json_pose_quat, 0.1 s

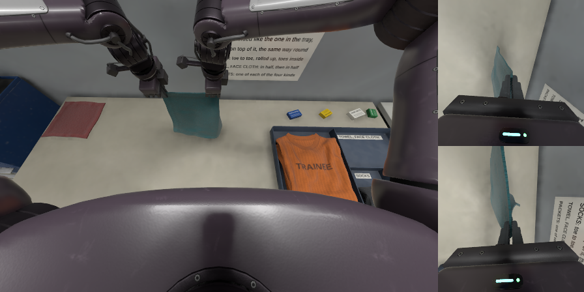R 540 25 318, 29 7 -95, 96 0 30, 5. L 539 205 318, 30 -3 -95, 95 1 30, 3. Base. Head 0 63. Camera 120 1 715, 45 0 -89, 0 -100 0
{"right": {"position": [0.540, 0.025, 0.318], "rotation": [0.082, 0.696, 0.701, 0.129], "gripper": 0.005}, "left": {"position": [0.539, 0.205, 0.318], "rotation": [0.118, 0.697, 0.701, 0.095], "gripper": 0.003}, "base": [0.000, 0.000, 0.000], "head": [-0.001, 1.100]}

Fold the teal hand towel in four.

{"right": {"position": [0.520, 0.018, 0.301], "rotation": [0.083, 0.697, 0.701, 0.128], "gripper": 0.004}, "left": {"position": [0.519, 0.198, 0.302], "rotation": [0.118, 0.697, 0.701, 0.094], "gripper": 0.000}, "head": [0.001, 1.099]}
